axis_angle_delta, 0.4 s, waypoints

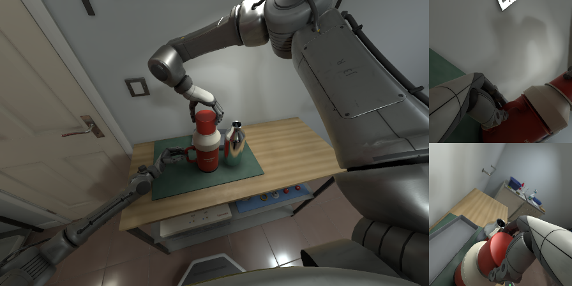R 606 -70 1152, 1 0 -100, -17 -99 -1, 74, tips 11 7 134, 25 96 135, 6 98 135, -11 93 131. L 602 38 964, 1 -100 0, -100 -1 0, 8, tips 16 -37 134, 23 -61 135, 6 -61 135, -11 -61 132. Base. Head -11 46. Camera 135 -14 1498, 68 -14 -72, -19 -98 0

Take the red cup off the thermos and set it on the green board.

right position: 0.0 0.0 1.9; rotation: -0.89 0.16 0.42 0.1; gripper: 5.9; thumb: 0.4 4.7 -1.1; index: -0.2 -2.7 -0.3; middle: 0.0 -1.4 -0.2; ring: 0.0 -0.6 0.0
left position: 0.0 0.0 0.0; rotation: -0.29 0.96 -0.02 0.1; gripper: 0.0; thumb: 0.5 -4.1 -2.1; index: -0.2 2.2 -1.0; middle: 0.0 1.3 -0.6; ring: 0.0 0.8 -0.3
base: 0.0 0.0 0.0
head: 0.0 -0.1
